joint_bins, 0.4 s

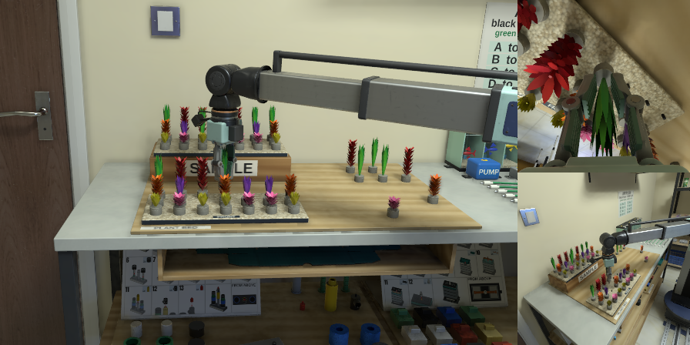R joints 34 91 211 211 0 -91 11, 784 -490 83, 0 0 -100, -70 -71 0, 23. Torso joints 658. Base. Camera 836 690 445, -11 -95 -29, -99 11 3

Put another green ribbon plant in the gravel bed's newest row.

128 124 128 128 128 132 128 47 128 128 128 128
